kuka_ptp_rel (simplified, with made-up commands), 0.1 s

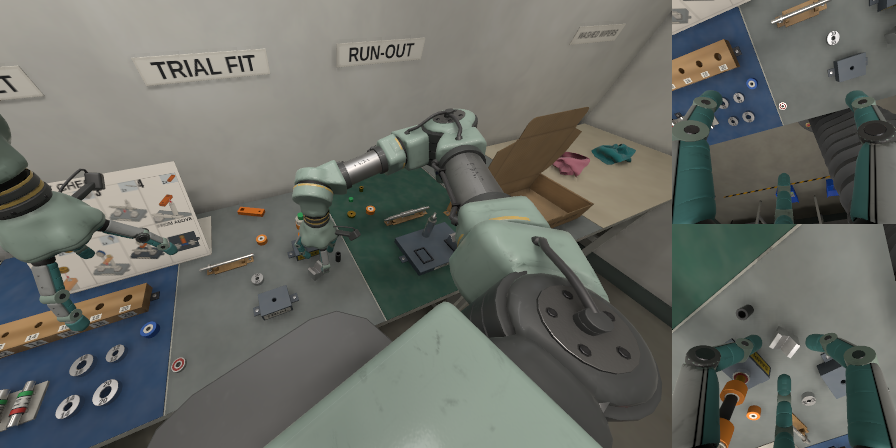R joints 93 46 -108 121 -123 90 125, 414 -207 95, -1 -1 -100, -25 97 0, 57, tips 0 -37 146, 32 18 147, -32 19 147. L joints 107 36 -90 108 -114 117 -56, 456 152 291, 0 0 -100, 0 -100 0, 142, tips 0 82 147, 71 -41 147, -71 -41 147. Torso joints 360. Base. Camera 93 -44 614, 57 -38 -73, -55 -83 0

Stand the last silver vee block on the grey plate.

R: PTP_REL {A1 -0.79, A2 -0.23, A3 -0.12, A4 -0.43, A5 -0.56, A6 -0.48, A7 0.22}
R: GRIP(57.4)
